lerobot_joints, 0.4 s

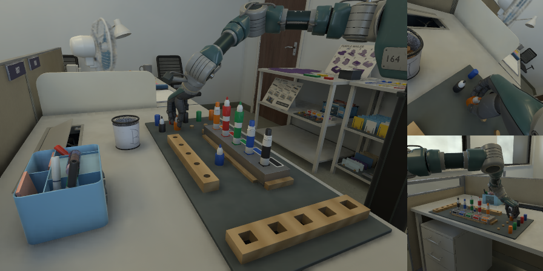R joints 96 48 -124 82 -118 75 -61, 601 -380 37, 1 0 -100, 27 -96 0, 15, tips 16 34 126, 22 65 125, 3 64 123, -10 40 66, -21 39 59. Torso joints 622. Base. Camera 841 393 304, -38 -85 -36, -92 40 3
{"j1.pos": 95.8, "j2.pos": 47.9, "j3.pos": -124.1, "j4.pos": 81.7, "j5.pos": -118.4, "j6.pos": 75.1, "j7.pos": -60.6, "grip.pos": 16, "thumb_x.pos": 15.5, "thumb_y.pos": 34.1, "thumb_z.pos": 125.6, "index_x.pos": 21.9, "index_y.pos": 64.9, "index_z.pos": 124.6, "middle_x.pos": 3.1, "middle_y.pos": 63.9, "middle_z.pos": 122.9, "ring_x.pos": -9.8, "ring_y.pos": 39.9, "ring_z.pos": 65.9, "little_x.pos": -21.2, "little_y.pos": 38.7, "little_z.pos": 59.4, "t1.pos": 621.9, "forward.pos": 0.0, "left.pos": 0.0, "turn_left.pos": 0.0}

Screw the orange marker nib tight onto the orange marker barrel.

{"j1.pos": 100.6, "j2.pos": 50.6, "j3.pos": -123.5, "j4.pos": 86.7, "j5.pos": -118.4, "j6.pos": 78.3, "j7.pos": -63.6, "grip.pos": 1, "thumb_x.pos": 14.5, "thumb_y.pos": 49.5, "thumb_z.pos": 120.6, "index_x.pos": 21.4, "index_y.pos": 59.3, "index_z.pos": 123.1, "middle_x.pos": 3.7, "middle_y.pos": 57.5, "middle_z.pos": 120.0, "ring_x.pos": -9.9, "ring_y.pos": 40.0, "ring_z.pos": 65.3, "little_x.pos": -21.0, "little_y.pos": 39.1, "little_z.pos": 59.3, "t1.pos": 621.9, "forward.pos": -0.1, "left.pos": -0.2, "turn_left.pos": 0.0}
